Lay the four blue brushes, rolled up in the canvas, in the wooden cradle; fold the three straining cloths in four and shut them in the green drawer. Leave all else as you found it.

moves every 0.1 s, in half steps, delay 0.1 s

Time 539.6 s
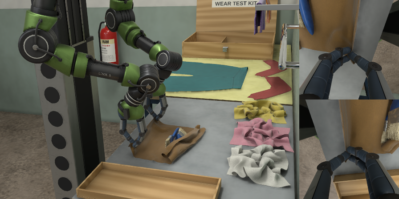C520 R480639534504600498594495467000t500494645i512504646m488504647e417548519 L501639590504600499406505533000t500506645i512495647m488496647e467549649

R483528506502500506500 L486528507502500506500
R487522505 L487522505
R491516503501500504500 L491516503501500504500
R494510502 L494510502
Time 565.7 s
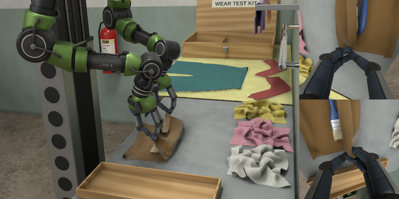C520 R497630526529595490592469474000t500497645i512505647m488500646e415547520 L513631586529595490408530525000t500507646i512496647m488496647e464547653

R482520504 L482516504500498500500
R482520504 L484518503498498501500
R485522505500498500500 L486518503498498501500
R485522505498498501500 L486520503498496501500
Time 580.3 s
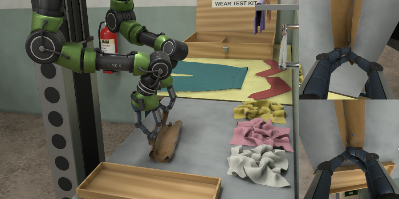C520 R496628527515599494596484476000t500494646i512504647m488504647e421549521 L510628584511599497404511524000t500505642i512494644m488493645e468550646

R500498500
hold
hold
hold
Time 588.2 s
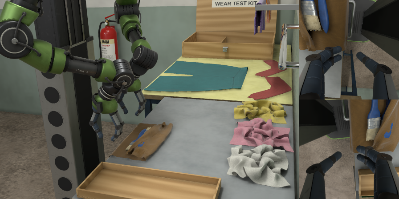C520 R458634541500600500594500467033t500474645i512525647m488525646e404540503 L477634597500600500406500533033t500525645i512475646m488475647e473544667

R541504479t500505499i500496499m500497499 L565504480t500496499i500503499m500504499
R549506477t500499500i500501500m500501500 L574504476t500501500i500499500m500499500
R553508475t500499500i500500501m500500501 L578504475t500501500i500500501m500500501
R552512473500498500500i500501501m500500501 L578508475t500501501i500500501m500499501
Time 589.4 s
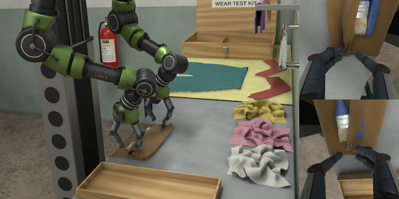C520 R476640532500600500594500467030t500476645i512523647m488523647e415547520 L504640588500600500406500533030t500524646i512477647m488477647e470551644

hold
L500500500
hold
R500500500500504500500 L502500499
R503502501500510500500 L504504499
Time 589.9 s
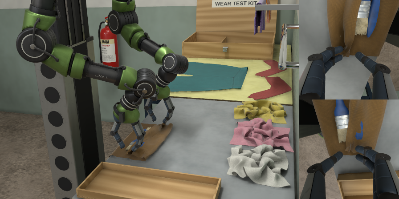C520 R476640532500600500594500467030t500476645i512523647m488523647e415547520 L504640588500600500406500533030t500524646i512477647m488477647e470551643

R503506503500518500500 L506508498
R506508504500524500500 L506510498498498501500
R506510504500526500500 L506512500
R506510504500522500500 L506512500
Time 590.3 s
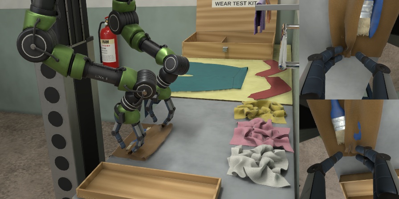C520 R476641532500600500591500459030t500476645i512523647m488523647e415547521 L505641588500600500406500533030t500524646i512477647m488477647e471551642

R503512503 L504514501
R503512501 L504514499
R501514502 L502516499
R500514500 L502514499
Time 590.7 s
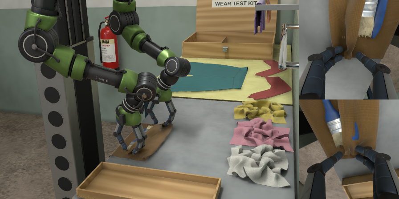C520 R477643533500600500588500452030t500476645i512523647m488523647e416548522 L506643588500600500405500532030t500524646i512477647m488477647e471551641

R500512500 L500514500
R500510500 L500510500
hold
hold
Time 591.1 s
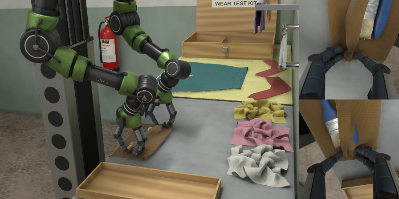C520 R477645533500600500588500452030t500476645i512523647m488523647e417548522 L506646587500600499405500532030t500524646i512477647m488477647e472552640

L498502501
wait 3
Rt500504501i500494500m500495500 Lt500494500i500506500m500506500
hold
Rt500504500i500494500m500495500 Lt500494500i500506500m500506500
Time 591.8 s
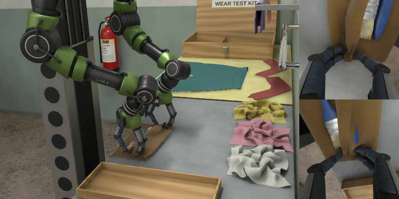C520 R477645533500600500588500452028t500477645i512522647m488522647e418548522 L506646587500600499405500532027t500523646i512478647m488478647e472552640

Rt500506500i500494500m500495500 Lt500494500i500506500m500506500
Rt500506500i500494500m500495500 Lt500494500i500506500m500506500
Rt500505500i500494500m500495500 Lt500494500i500506500m500506500
Rt500506500i500494500m500494500 Lt500494500i500506500m500506500
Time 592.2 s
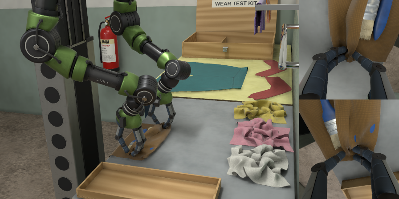C520 R477645533500600500588500452015t500483646i512515647m488516647e418548522 L506646587500600499405500532012t500515646i512486647m488485647e472552640

Rt500506500i500493500m500494500 Lt500494500i500506500m500506500
Rt500506500i500493499m500494500 Lt500494499i500506499m500506499
Rt500506500i500493499m500494500 Lt500493499i500506499m500507499
Rt500506500i500493500m500494500 Lt500494499i500506499m500507499
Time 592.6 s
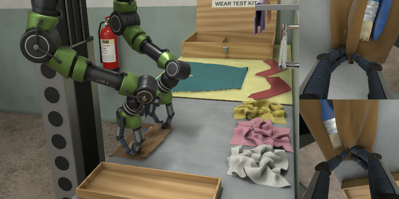C520 R477645533500600500588500452001t500490646i512508647m488509647e417548522 L506646587500600499405500532000t500509646i512492647m488491647e472552640

Rt500506500i500494500m500494500 Lt500496500
Rt500504498i500496498m500497499 Lt500499499i500507499m500507499
Rt500514493i500488494m500491495 Lt500491496i500508497m500508497
Rt500522488i500481491m500485492 Lt500482491i500514493m500514493
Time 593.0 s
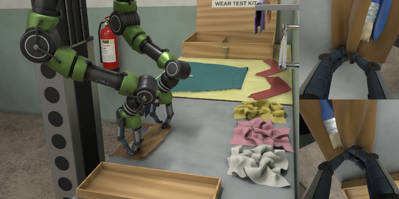C520 R477645533500600500588500452000t500493647i512506649m488504647e417548522 L506646587500600499405500532000t500508647i512494648m488494648e472552640

Rt500525486i500478489m500482491 Lt500474485i500519489m500519489
Rm500484492
Li500518490
Lt500476486m500519490
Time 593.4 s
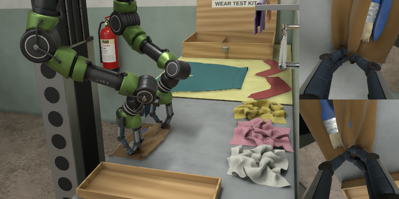C520 R477645533500600500588500452000t500496646i512507648m488499645e417548522 L506646587500600499405500532000t500506646i512496647m488494647e472552640

hold
hold
hold
hold
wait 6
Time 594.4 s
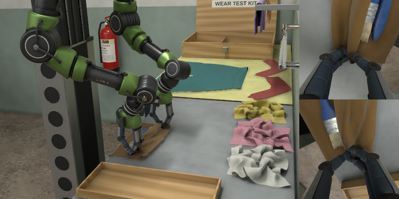C520 R477645533500600500588500452000t500496646i512507648m488499645e418548522 L506646587500600499405500532000t500506646i512496647m488494647e472552640

hold
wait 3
R498496501 L500496500
R500492500 L500492500
R500486500 L500486500
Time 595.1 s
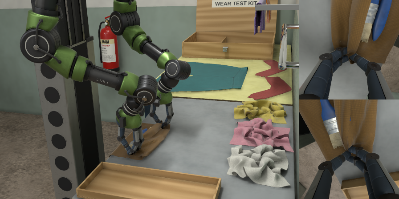C520 R477645533500600500588500452000t500496646i512507648m488499645e417548522 L506646587500600499405500532000t500506646i512496647m488494647e472552640

R502480499 L503480501
R506474498 L506474498
R508472497 L509470497
R511472496 L511470496
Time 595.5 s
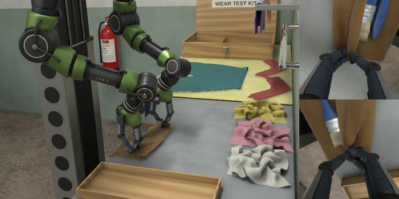C520 R478642533500600500588500452000t500496646i512506648m488499645e417548522 L506643587500600499405500532000t500506646i512496647m488494647e472551641

R509474497 L511474496
R508482497 L508482497
hold
hold
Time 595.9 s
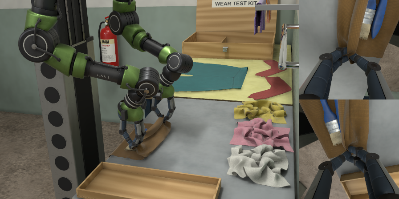C520 R479638532500600500588500452000t500496646i512506648m488500645e416548522 L508639587500600499405500532000t500506646i512496647m488494647e471551641

R500498500 L500498500
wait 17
R509496497 L504498499
R519494493500498500500 L509496497
R534490488500494500500 L519494493
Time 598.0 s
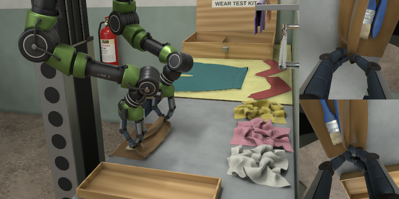C520 R480638532500600500588500452000t500496645i512507648m488500645e416548522 L508638587500600499405500532000t500506646i512496647m488494647e471551641

R545486484500492500500 L525492491
R553484482500490500500 L526492491502502499500
R555484481499490498500 L528494490
R557488480499490498500 L530496489
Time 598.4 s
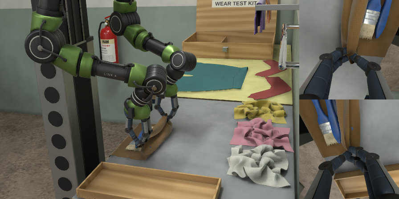C520 R486636530500600500589500455000t500496645i512506648m488500645e422549523 L512637585500600499405500533000t500506646i512496647m488494647e473552638

R555494481499490498500 L530498489
R555502481500490500500 L532502489
R555510481500490500500 L536506488
R555516481500492500500 L538512487
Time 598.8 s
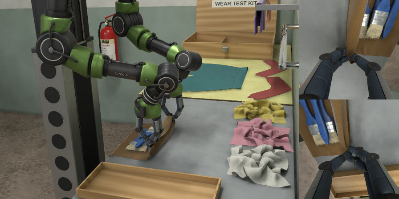C520 R495635527500600500592500460000t500496645i512506648m488500645e429551524 L517637584500600500406500533000t500506646i512496647m488494647e476552635

R553520482500492500500 L540514486
R553522482500492500500 L538516487
R553522482500492500500 L540516486
R553520482499494498500 L542514486499500498500
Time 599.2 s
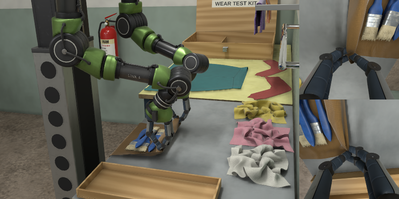C520 R504638524500600500593500464000t500496645i512506648m488500645e439553523 L523639581500600500406500533000t500506646i512496647m488494647e480553630

R553516482499496496500 L547512484499500496500
R553514482498498494500 L549510483498500494500
R552512480497500492500 L551510482498500494500
R548510481 L549508483498500494500
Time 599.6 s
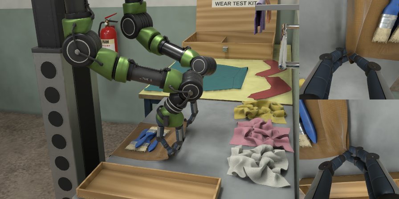C520 R513641521501600500594499467000t500496645i512506648m488500645e448553523 L530641579501600500406501533000t500506646i512496647m488494647e486553625

R545508484498500494500 L545506484498500494500
R536506488 L536504488498500494500
R526504491499500496500 L526502491
R515502495 L515500495
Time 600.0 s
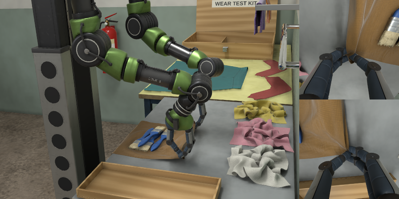C520 R520643518504600499594496467000t500496645i512506648m488500645e455553522 L538643576504600499406504533000t500506646i512496647m488494647e491553621

hold
hold
hold
hold
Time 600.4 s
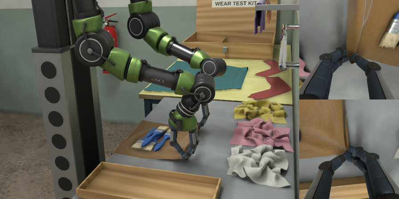C520 R522643517505600499594495467000t500496645i512506648m488500645e457553522 L540643575505600498406505533000t500506646i512496647m488494647e492552620

hold
R498498501
R496498501
hold
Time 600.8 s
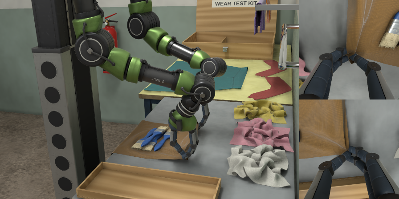C520 R522643517505600499594495467000t500496645i512506648m488500645e457553522 L540643575505600498406505533000t500506646i512496647m488494647e492552620

hold
hold
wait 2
R506500498499500498500 L504500501
R513500495 L512500498499500498500
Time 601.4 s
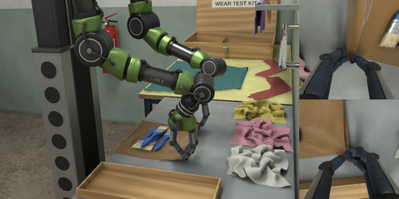C520 R522643517505600499594495467000t500496645i512506648m488500645e457553522 L540643575505600498406505533000t500506646i512496647m488494647e492552620

R523500492499500496500 L521500495
R529500492499500496500 L527500493499500496500
R535500490496500495500 L531502491499500496500
R537500489496500495500 L532502493498500494500
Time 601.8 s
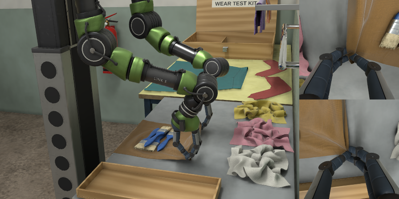C520 R526643516507600498594493467000t500496645i512506648m488500645e459552521 L543643575506600498406506533000t500506646i512496647m488494647e494552619

R537502489498500494500 L533500491
R537500489498500494500 L532500493499500496500
R537500489498500494500 L533500491499500496500
R536500488497500492500 L533502493499500496500
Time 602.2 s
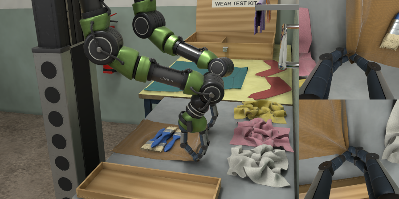C520 R532643514509600497594490467000t500496645i512506648m488500645e464552521 L549643573508600497406509533000t500506646i512496647m488494647e497551617

R536502488 L533502491498500494500
R534502488498500494500 L533500493
R537500489498498494500 L533500491498500494500
R535500490498498494500 L532500493
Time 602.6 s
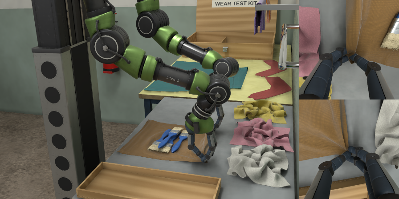C520 R538644512513599496593487467000t500496645i512506648m488500645e468551520 L554644572510599496406511533000t500506646i512496647m488494647e501551614

R533500491498500494500 L529500492499500496500
R531500491498500494500 L527500493499500496500
R523500494 L521500495
R518500496499500496500 L516500497
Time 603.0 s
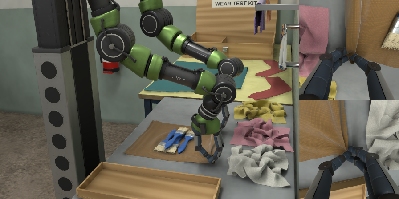C520 R543644511515599495593484468000t500496645i512506648m488500645e473550519 L559644570512599496406513533000t500506646i512496647m488494647e505549612

R509500497 L508500499
hold
hold
hold
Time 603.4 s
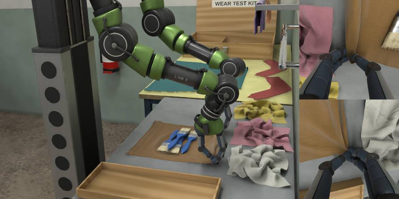C520 R545644510517598494593483468000t500496645i512506648m488500645e475549519 L561644570513599495407514533000t500506646i512496647m488494647e506549611

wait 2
Rt500519488i500481490m500489493
R499496503t500505495i500494495m500501498
R500496500t500488499i500509498m500511500
R500494500t500486500i500511499m500518501
Rt500481502i500515500m500518502
R500496500t500490501i500509500
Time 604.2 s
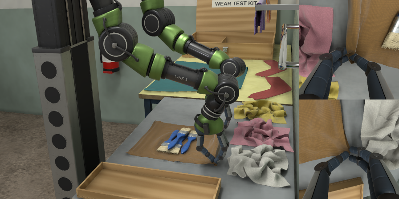C520 R545644510517598494593482468005t500488644i512512646m488509645e475549519 L561644570513599495407514533000t500506646i512496647m488494647e507549611

hold
R500498500i500501500
hold
hold
R498488501t500491500i500509500m500509500
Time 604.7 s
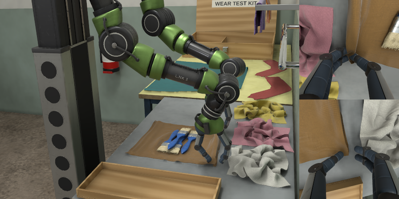C520 R546644510517598494593482468025t500478645i512520646m488521646e475549519 L561644570513599495407514533000t500506646i512496647m488494647e507549611

R494476502t500483500i500518500m500517500
R489462506t500476500i500524500m500524500
R480456509t500474500i500527500m500527500
R471458519499500503500t500473500i500527500m500528500
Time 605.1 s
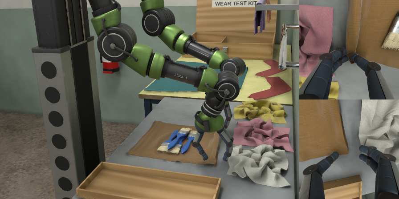C520 R545641510517598494593482467056t500463646i512536647m488536647e473549519 L561644570513599495407514533000t500506646i512496647m488494647e507549611

R460468525t500473500i500525500m500525500
R452480532t500481500i500520500m500519500
R449488535501500502500m500512499
R449492537t500495499i500506499
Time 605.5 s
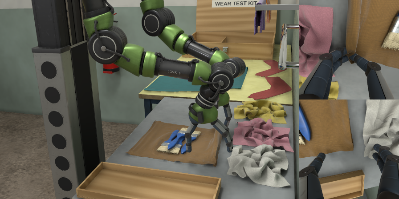C520 R540635513516599494593483468122t500429646i512568647m488568647e466551521 L561644570513599495407514533000t500506646i512496647m488494647e507549611

R449494537501500504500
R447496537t500499500i500501500
R447496537
R447496537501500502500
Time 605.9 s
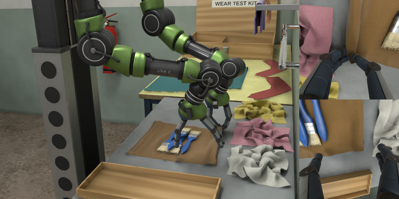C520 R532634519514599494593485468126t500425645i512574646m488573647e458553522 L561644570513599495407514533000t500506646i512496647m488494647e507549611

R447496537
R447496537503500503500
R447494537
R449496537
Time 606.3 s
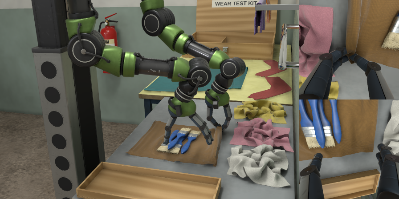C520 R524634525513599495593486467126t500425646i512574647m488573647e450553523 L561644570513599495407514533000t500506646i512496647m488494647e507549611

R450496539501500502500
R454500544501500504500
R457502547502500506500
R460504550502500506500
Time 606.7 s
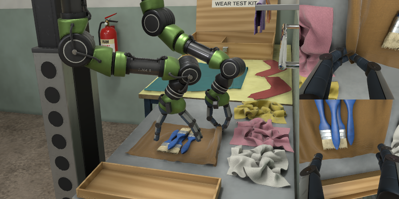C520 R516633531512599495594487467126t500425646i512574647m488573647e443553523 L561644570513599495407514533000t500506646i512496647m488494647e507549611

R463506551502500506500
R468506554502500506500
R470508555502500506500
R470508555505500507500
